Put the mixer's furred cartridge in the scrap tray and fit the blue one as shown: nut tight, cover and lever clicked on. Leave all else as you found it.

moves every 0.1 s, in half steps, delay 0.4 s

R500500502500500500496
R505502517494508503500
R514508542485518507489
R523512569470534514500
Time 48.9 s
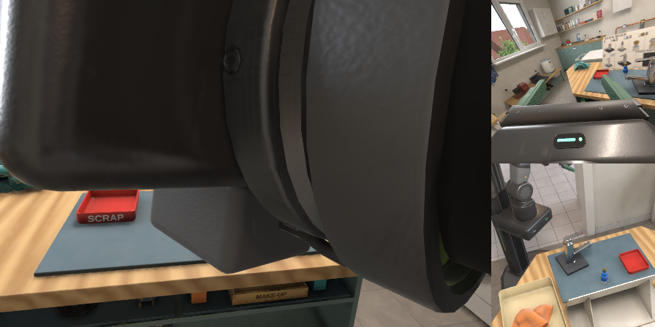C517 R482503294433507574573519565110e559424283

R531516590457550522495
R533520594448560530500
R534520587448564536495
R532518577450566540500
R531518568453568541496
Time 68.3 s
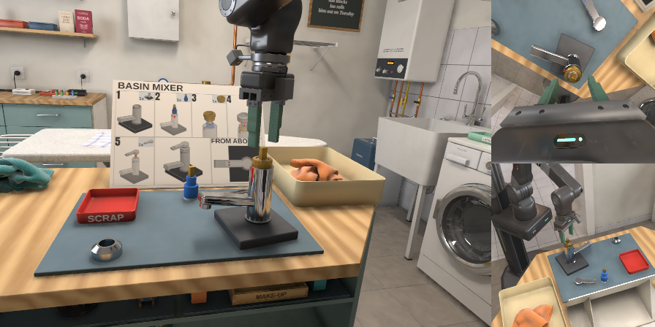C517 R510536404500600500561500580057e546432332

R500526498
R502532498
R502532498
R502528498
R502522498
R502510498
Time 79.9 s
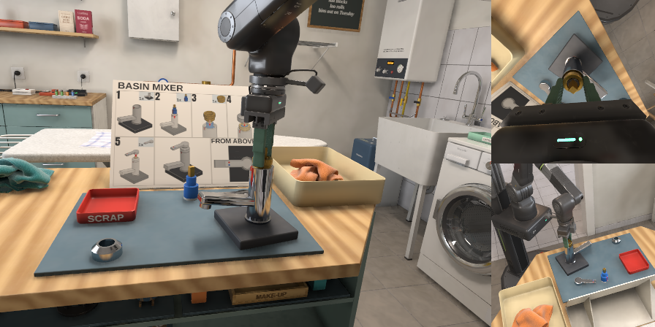C517 R510545404500600500475500403038e543434335

R502494498500390500500
R502494498500392500500
R502494498500392500500
R502492498500392498500
R502492498500392498500
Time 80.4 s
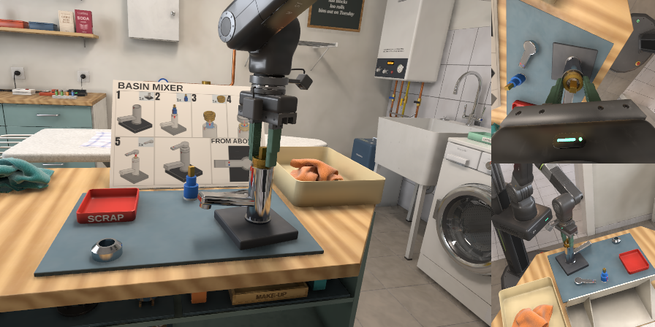C517 R510545404500600500571501429038e544434334

R502492498500416500500
R502492498500460500500
hold
hold
R502498498
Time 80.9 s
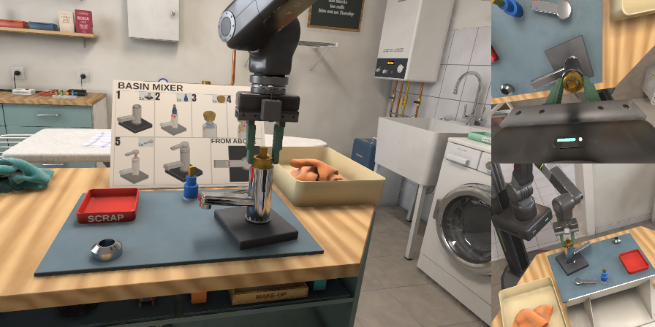C517 R510545404500600500597500525038e544434334

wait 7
R502498498500500500510
R502498498500500500509
hold
hold
hold
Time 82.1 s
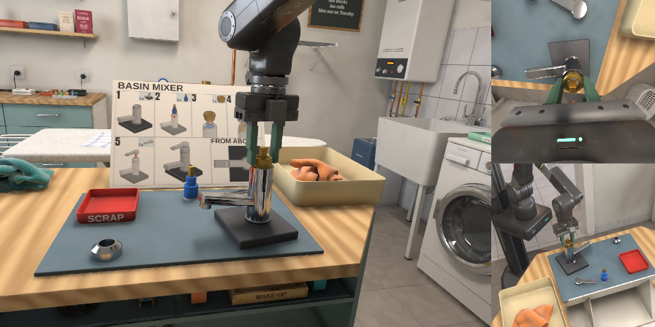C517 R511545404500600500591500542038e543434335

R500498498500528500500
R500494498500574500500
R502494498500600500500
R502496498500608500500
R502500498500608500500
R502500498500608500500
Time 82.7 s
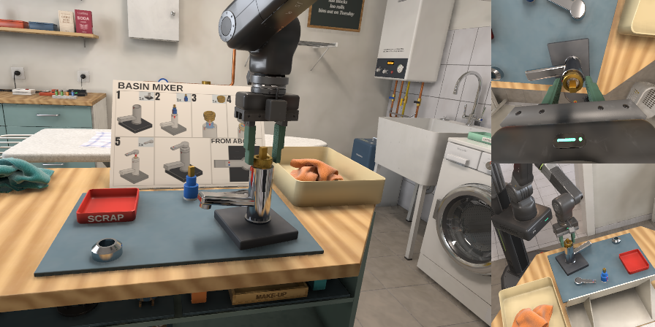C517 R511545404500600500594500533047e543434335

R502500498500608498500
R500498498500608498500
R500498498502608500500
R502498498502610500500
R502498498500610500500
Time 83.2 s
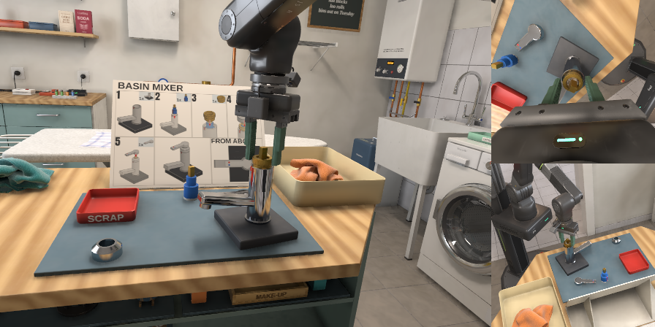C517 R511545404500600500579500438047e544434335

R502500498500608500500
R502500498500608500500
R500498498500608500500
R500498498500608500500
R502500498500608500500
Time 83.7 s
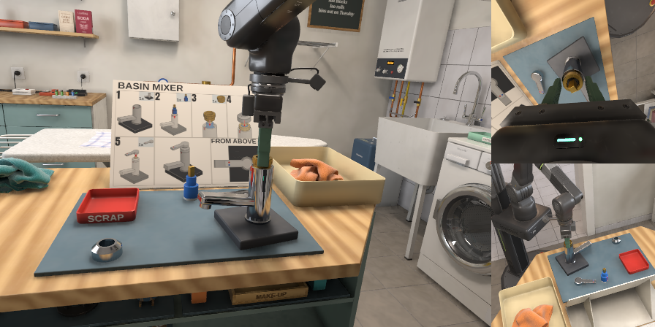C517 R511544404500600500486500401047e543434335

R502500498500608500500
R502498498500608500500
R502498498502608500500
R502498498502608500500
R500498498500608500500
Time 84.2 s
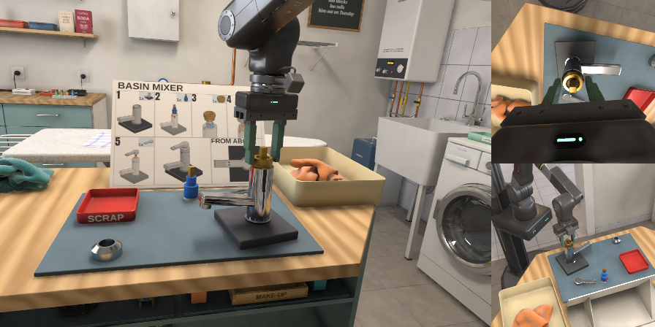C517 R510545404500600500408500462047e543434335

R500500498500610500500
R502500498500610500500
R502498498500608500500
R502498498500608500500
R502500498502608500500
